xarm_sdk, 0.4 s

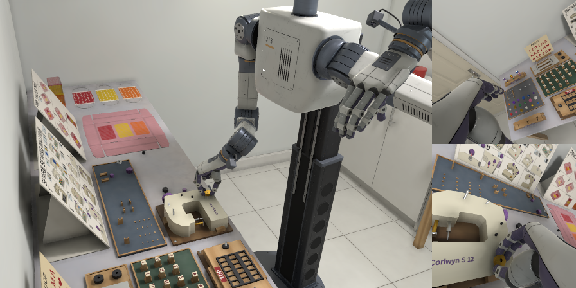R 343 -33 66, -1 1 -100, 73 -68 -1, 13, tips 16 32 125, 24 61 125, 6 60 125, -10 43 56, -22 42 50. L 319 473 535, 0 0 -100, -100 0 0, 96, tips 15 12 123, 21 -106 124, 4 -106 125, -13 -107 122, -28 -104 102. Base. Camera 939 921 859, -48 -74 -48, -85 53 4
right.set_servo_cartesian([342.7, -33.0, 66.2, -179.2, 0.0, 46.9])
right.set_gripper_position(119)
right.move_thumb(15.7, 32.2, 124.7)
right.move_index(24.4, 61.1, 125.4)
right.move_middle(6.0, 60.2, 124.7)
right.move_ring(-10.0, 43.4, 55.7)
right.move_little(-22.0, 42.2, 50.4)
left.set_servo_cartesian([319.4, 472.9, 535.0, -179.9, 0.1, -89.9])
left.set_gripper_position(850)
left.move_thumb(15.0, 12.0, 123.1)
left.move_index(21.1, -105.7, 124.2)
left.move_middle(4.0, -106.2, 125.3)
left.move_ring(-12.6, -106.9, 121.5)
left.move_little(-28.2, -104.4, 102.2)
base.move(0.0, 0.0, 0.0)

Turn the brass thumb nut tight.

right.set_servo_cartesian([342.6, -31.8, 67.5, -179.6, 0.3, 36.3])
right.set_gripper_position(0)
right.move_thumb(17.8, 46.1, 120.6)
right.move_index(23.0, 54.6, 123.5)
right.move_middle(5.7, 54.8, 122.3)
right.move_ring(-10.2, 43.6, 55.5)
right.move_little(-21.6, 42.2, 50.4)
left.set_servo_cartesian([319.9, 472.8, 534.8, -180.0, 0.0, -89.9])
base.move(0.0, 0.1, 0.0)
